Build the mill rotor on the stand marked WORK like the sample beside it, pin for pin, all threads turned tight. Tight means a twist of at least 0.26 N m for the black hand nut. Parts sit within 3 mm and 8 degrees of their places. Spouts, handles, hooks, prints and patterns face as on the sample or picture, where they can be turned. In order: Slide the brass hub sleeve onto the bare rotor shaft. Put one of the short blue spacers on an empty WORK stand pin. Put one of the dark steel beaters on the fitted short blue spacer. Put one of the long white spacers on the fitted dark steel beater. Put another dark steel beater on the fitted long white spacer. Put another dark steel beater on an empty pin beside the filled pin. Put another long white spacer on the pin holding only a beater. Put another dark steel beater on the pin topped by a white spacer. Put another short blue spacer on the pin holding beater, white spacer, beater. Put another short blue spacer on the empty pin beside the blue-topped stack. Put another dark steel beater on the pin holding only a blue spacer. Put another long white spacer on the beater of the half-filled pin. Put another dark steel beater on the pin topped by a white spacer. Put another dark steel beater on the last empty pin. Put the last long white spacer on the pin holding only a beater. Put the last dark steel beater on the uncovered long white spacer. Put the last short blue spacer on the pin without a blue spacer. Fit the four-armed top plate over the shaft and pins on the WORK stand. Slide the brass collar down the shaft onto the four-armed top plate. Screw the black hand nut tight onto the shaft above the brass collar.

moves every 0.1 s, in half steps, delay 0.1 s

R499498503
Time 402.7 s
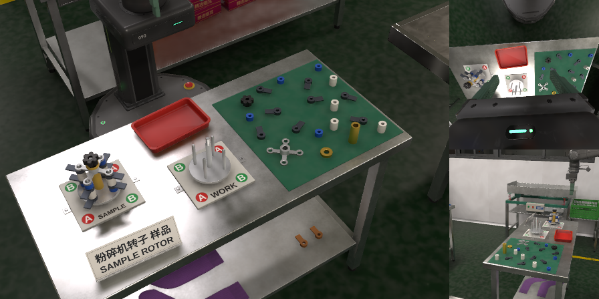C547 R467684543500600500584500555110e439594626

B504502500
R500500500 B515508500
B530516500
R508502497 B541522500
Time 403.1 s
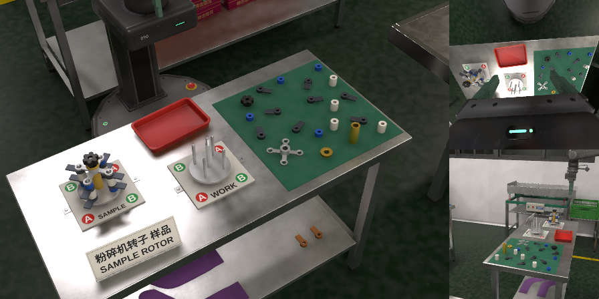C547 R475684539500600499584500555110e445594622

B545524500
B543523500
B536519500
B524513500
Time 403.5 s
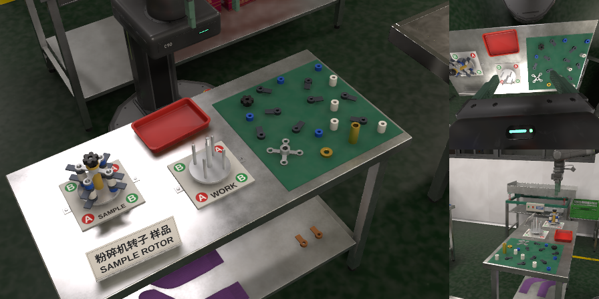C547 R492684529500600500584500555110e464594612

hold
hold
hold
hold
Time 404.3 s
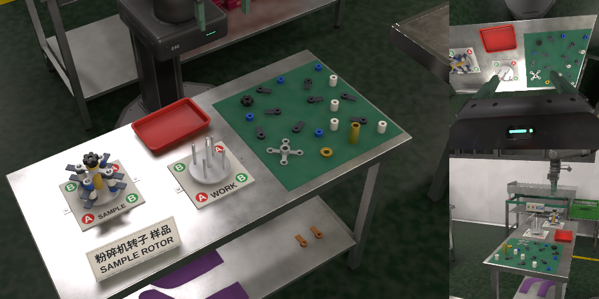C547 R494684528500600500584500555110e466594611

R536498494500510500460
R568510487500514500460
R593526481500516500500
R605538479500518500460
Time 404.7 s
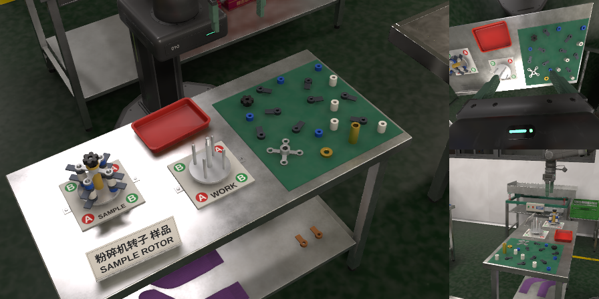C547 R508687525499600500589501546087e473597605

R607544480499520498460
R607548480499522498467
R605552479500522500500
R603558479500522500500
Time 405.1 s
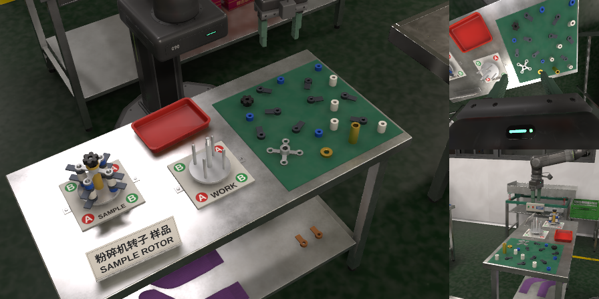C547 R532698520499600500595501531049e489605594

R601562480499524498500
R597564481499526498500
R593568481499524498500
R591574481499524498500
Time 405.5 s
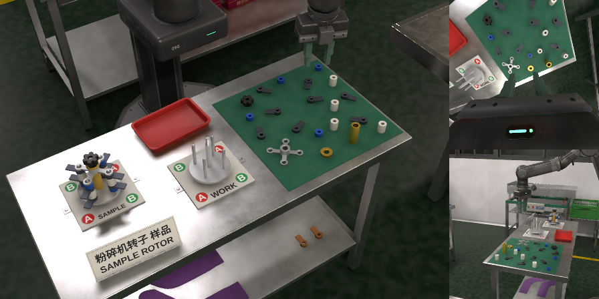C547 R557714515499600500599501510037e505618584

R585580481499524498500
R577586484499522498500
R569592485499520498500
R556598489497518499500
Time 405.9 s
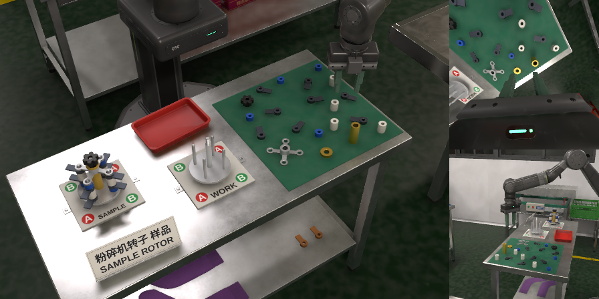C547 R574735511500600500600501494037e520635577

R539596491497516499500
R520574495499514498500
R506548498499512498500
R500522500499508498500
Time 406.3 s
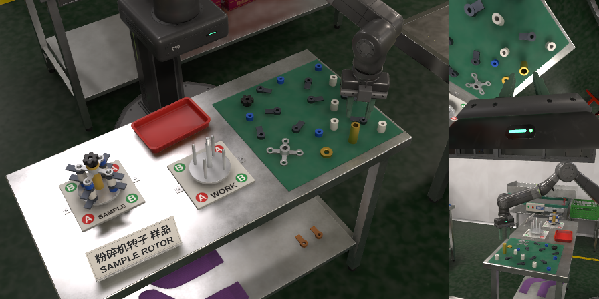C547 R578749510500600500599500484037e526646573

hold
R498498501500500500500
hold
R498500501
R496510499
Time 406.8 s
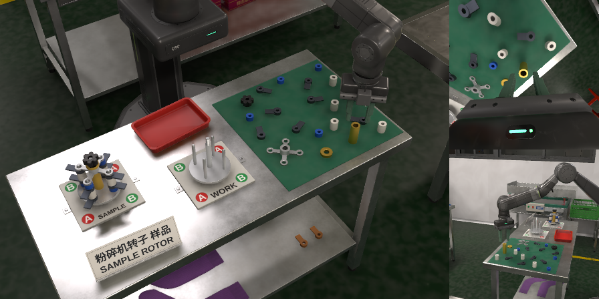C547 R579750510500600500599500483037e527647573

R495524498
R495534498
R496536501
R498528501
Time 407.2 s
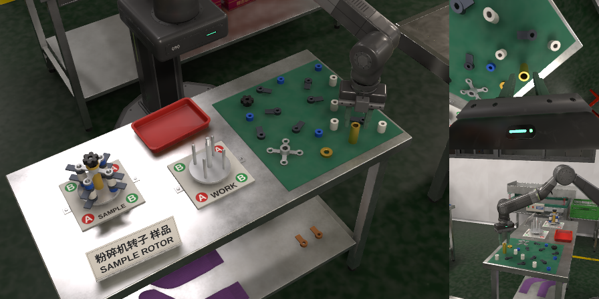C547 R578758510500600500599500483037e528650572

R498516501
R498504501
hold
hold
hold
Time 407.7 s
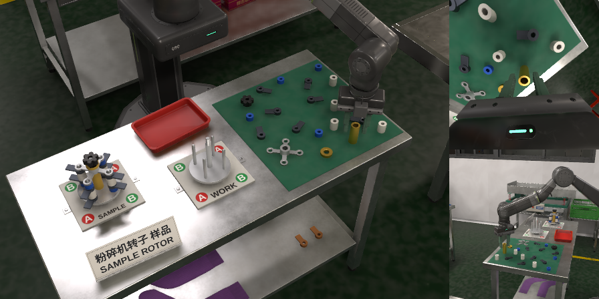C547 R578759510500600500599500483037e529652571

hold
R496496501
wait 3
R498498501500500500480
hold
hold
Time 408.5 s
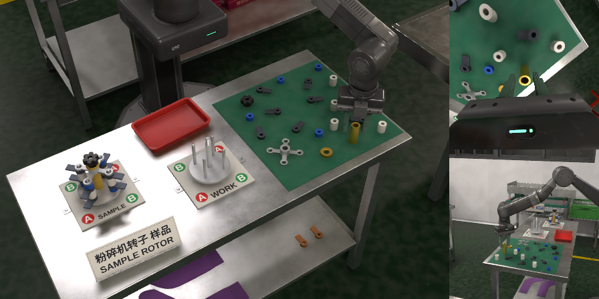C547 R578759510500600500599500483037e528651571

hold
hold
hold
R498490501
R496474499500500500493
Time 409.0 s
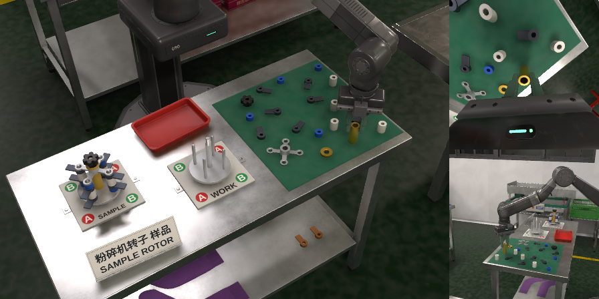C547 R578759510500600500599500483023e528651571

R475454496500504500504
R444440485500510500500
R420438477500514500500
R404444474500518500500
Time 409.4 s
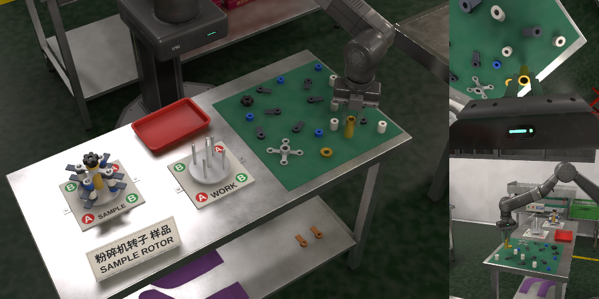C547 R570749508500600500598500478023e521641571

R397452472500522500500
R397454470500526500500
R397458470500528500500
R395462471500528500500
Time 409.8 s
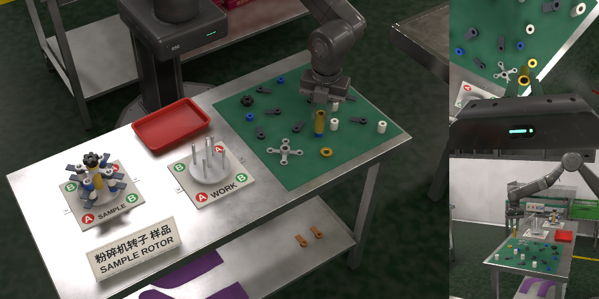C547 R547738501500600500592500461023e507630570

R393464472500530500500
R395464471501530502500
R394466469501530502500
R392470470500530500500
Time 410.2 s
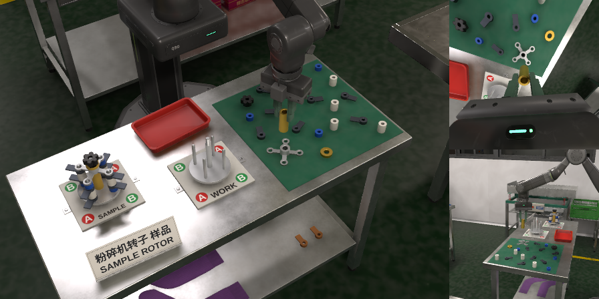C547 R524731494500600500581500441023e494623568

R393470472500530500500
R393472472499528503500
R395476471499526503500
R400480473500522500500
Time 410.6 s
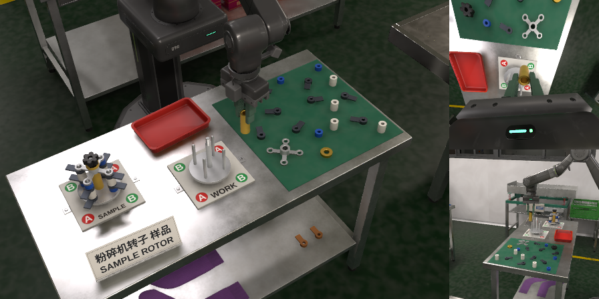C547 R500725487500600500565500424023e482620565

R416486478500520500500
R442490484500518500500
R468494492500512500500
hold
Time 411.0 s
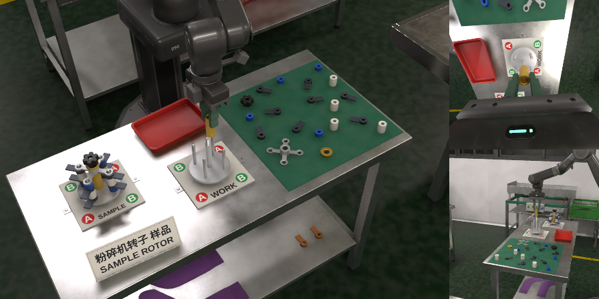C547 R483723483500600501553500416023e475620563

hold
hold
hold
hold
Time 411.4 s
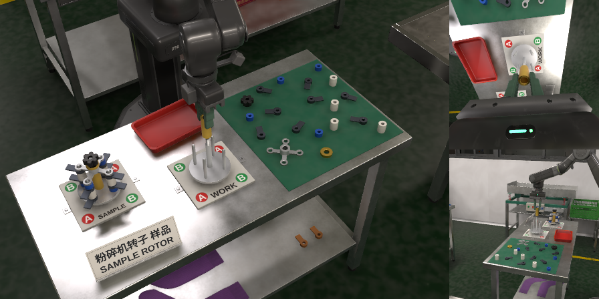C547 R483723483500600500553500415023e475620563

R501498504
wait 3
R501504502498500501500
R501512502
R501518502
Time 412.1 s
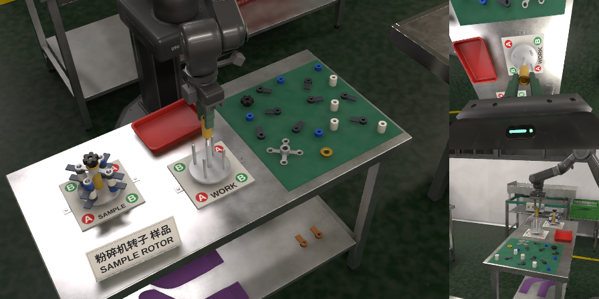C547 R483725483500600500553500415023e475620563

R501520502
R499530503
R499542503
R501552502
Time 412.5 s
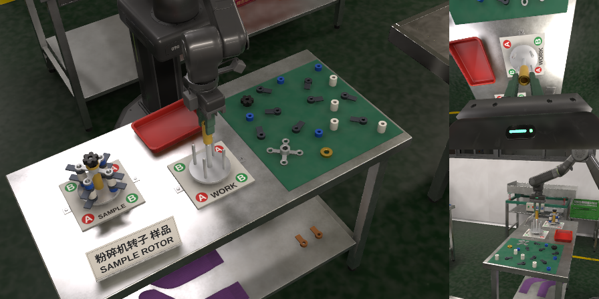C547 R483731483500600500553500415023e476623560

R501560502
R501562502
R501560502
R499544503
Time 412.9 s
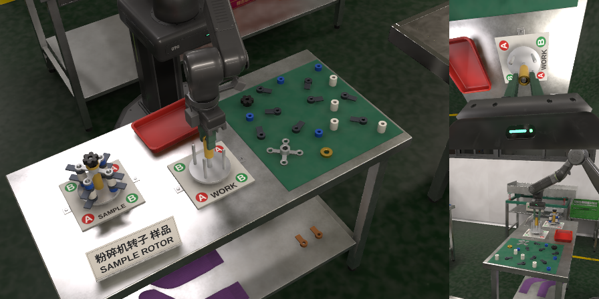C547 R483744483500600500553500415023e478629554

R499528503
R501514502
R501508502
hold
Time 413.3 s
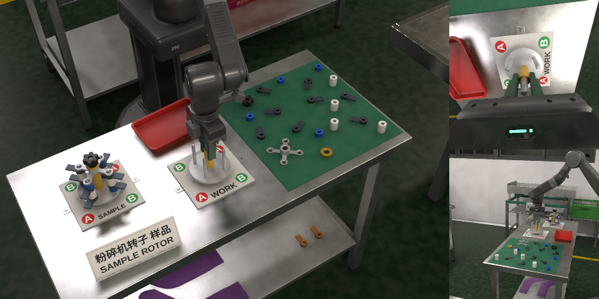C547 R483751483500600500553500415023e478631553

hold
hold
R501498502500500500513
hold
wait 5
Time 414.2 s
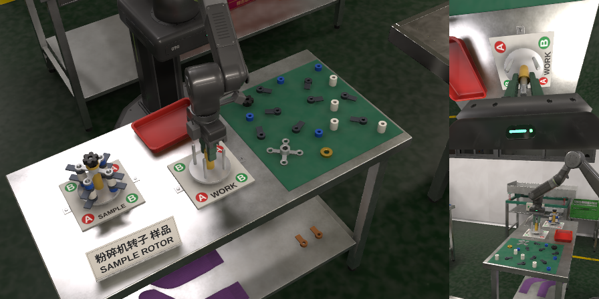C547 R483751483500600500553500415036e478632552

hold
R499490503
R499474503
R501450502
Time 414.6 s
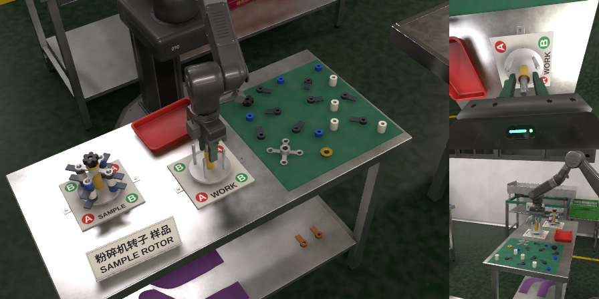C547 R483747483500600500553500415036e478630553

R501424502
R503420508
R508434518500502500500
R520462540500506500500
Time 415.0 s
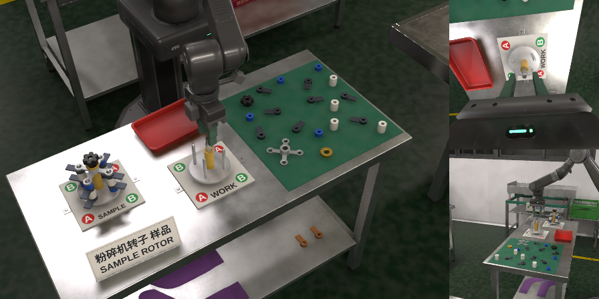C547 R484733484500600500552500415036e476622561

R536490568500510500500
R547514587501512502500
R548528596501514502500
R547538594500514500500
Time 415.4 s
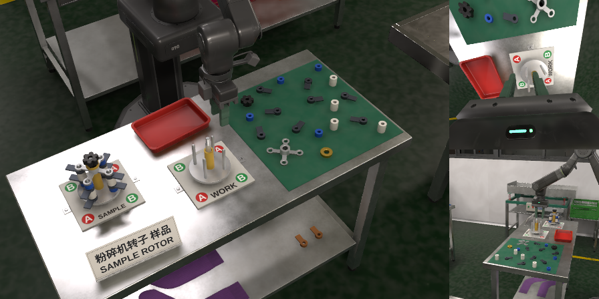C547 R493735502499600500544500410036e481616570

R547544592499516498500
R546550590502516499500
R545556586502516499500
R540560579500516500500
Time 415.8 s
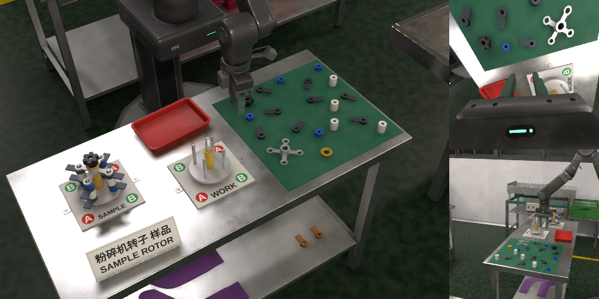C547 R505749524500600500532500405036e489615576

R535564570500516500500
R525558555500514500500
R515544531500510500500
R505526513499506498500
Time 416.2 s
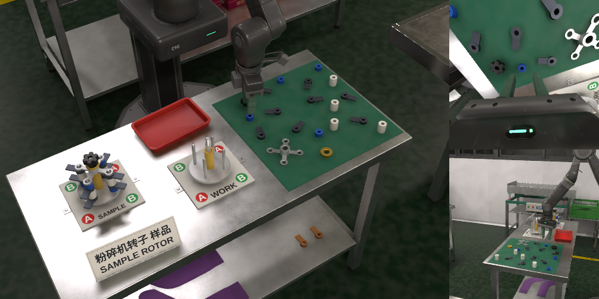C547 R510760533499600500522500403036e498619575

R501510504
hold
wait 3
R498498501
R497500499
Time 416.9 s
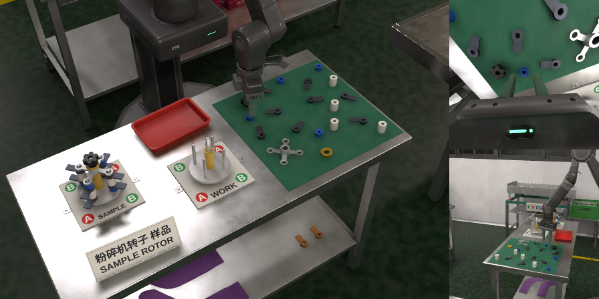C547 R510761533500600500522500402036e498620575

R497500499
hold
hold
R499510503
R499524503
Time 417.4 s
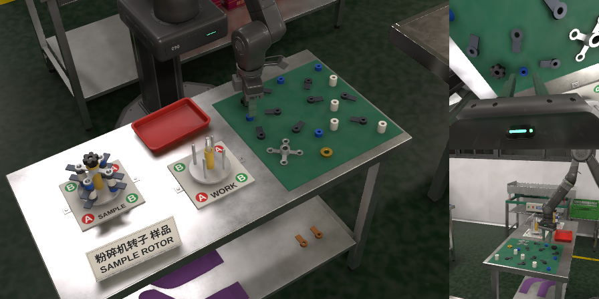C547 R509762533500600500522500402036e499621574

R499528503
R499526503
R498520501
R500512500
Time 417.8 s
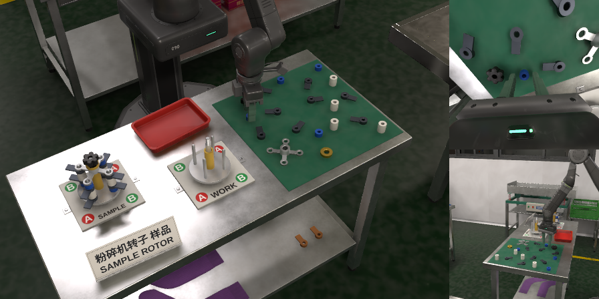C547 R509767533500600500522500402036e501625571

R500506500
hold
hold
R499498503
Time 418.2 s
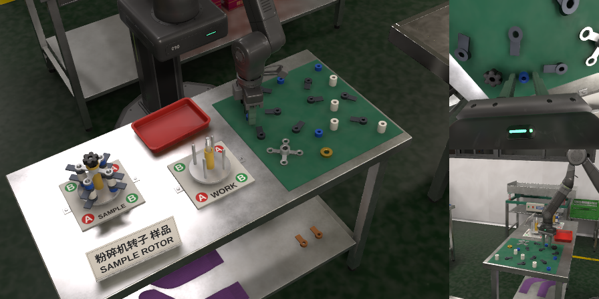C547 R509769533500600500522500402036e502626570

R499498503500500500479
hold
hold
hold
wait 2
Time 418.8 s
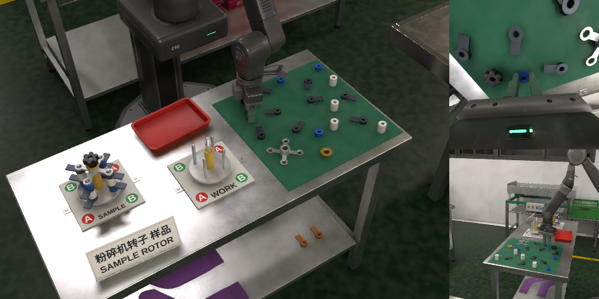C547 R509769533500600500522500402021e502626570

R500496500500500500493
R498482501500500500504
R494464496500502500500
R483440481500506500500
R469422460500510500500
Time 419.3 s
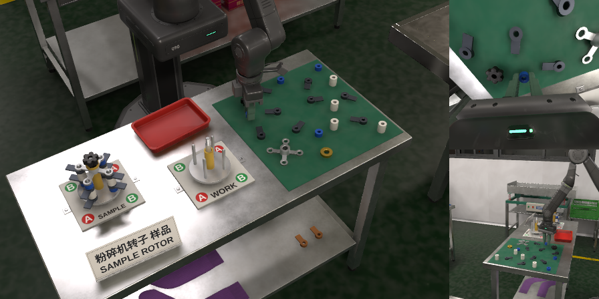C547 R508761531500600500520500402021e497621573

R457420443500516500500
R449428431500520500500
R442436425500522500500
R439444422501522502500
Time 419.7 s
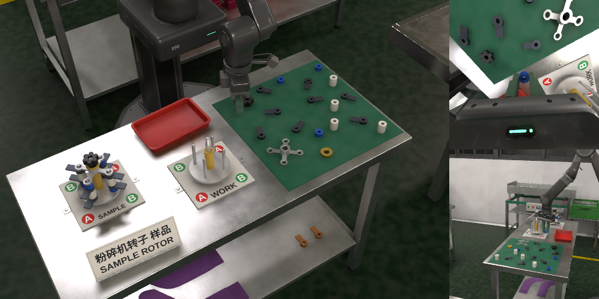C547 R497745516500600500506500400021e485615574

R437450416501524502500
R436458414500524500500
R434466415498522501500
R435476417498520501500
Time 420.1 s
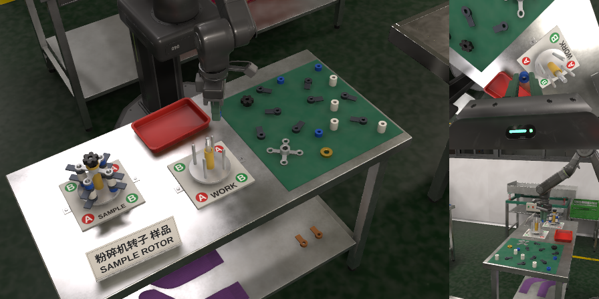C547 R485736500500600501490501401021e476617567

R445498428500518500500
R458520447500514500500
R478530474498508501500
R495530493
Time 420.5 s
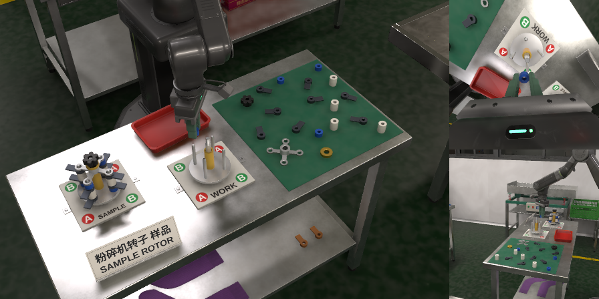C547 R473737485500600501478501403021e472623558

R501518502
hold
hold
hold
